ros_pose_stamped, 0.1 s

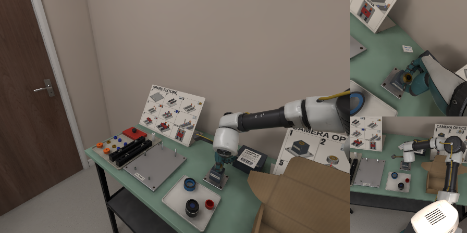R 433 -479 941, 0 1 -100, 51 -86 0, 29, tips 14 24 124, 24 68 125, 6 68 125, -10 40 66, -21 39 59. Base. Camera 111 -54 1419, 76 -46 -45, -50 -86 4
pose: {position: {x: 0.4327, y: -0.4795, z: 0.9411}, orientation: {x: -0.964, y: -0.265, z: -0.001, w: 0.002}}
gripper: {position: 0.0286}
thumb: {thumb_x: 0.0143, thumb_y: 0.0244, thumb_z: 0.1238}
index: {index_x: 0.0239, index_y: 0.0682, index_z: 0.1253}
middle: {middle_x: 0.0064, middle_y: 0.0679, middle_z: 0.1250}
ring: {ring_x: -0.0097, ring_y: 0.0404, ring_z: 0.0660}
little: {little_x: -0.0213, little_y: 0.0388, little_z: 0.0593}
base: {forward: 0.0000, left: 0.0000, turn_left: 0.000}

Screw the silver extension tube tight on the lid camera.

pose: {position: {x: 0.4330, y: -0.4796, z: 0.9415}, orientation: {x: -0.995, y: -0.102, z: -0.002, w: 0.002}}
gripper: {position: 0.0113}
thumb: {thumb_x: 0.0169, thumb_y: 0.0469, thumb_z: 0.1180}
index: {index_x: 0.0219, index_y: 0.0558, index_z: 0.1223}
middle: {middle_x: 0.0054, middle_y: 0.0588, middle_z: 0.1213}
ring: {ring_x: -0.0097, ring_y: 0.0404, ring_z: 0.0631}
little: {little_x: -0.0208, little_y: 0.0393, little_z: 0.0568}
base: {forward: -0.0001, left: 0.0001, turn_left: 0.000}
